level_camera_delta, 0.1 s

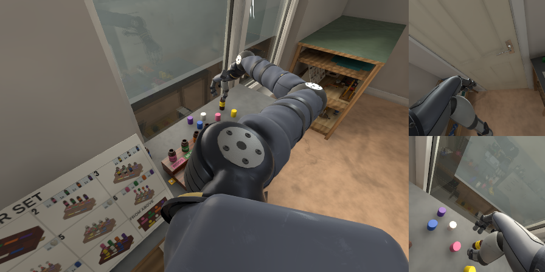R 73 479 734, -1 100 -1, -70 0 72, 41, tips 15 19 124, 24 75 125, 6 75 125, -10 41 65, -22 39 59. L -452 149 -305, 0 100 0, 97 0 -22, 96, tips 15 12 123, 21 -106 124, 4 -106 125, -13 -107 122, -28 -104 102. Base. Head -77 46. Camera 624, 0 72 69, 100 0 0

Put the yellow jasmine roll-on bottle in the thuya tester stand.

R517506549501518499500t500500500i500500500m500500500r500499500l500500499 L500500500 E500500
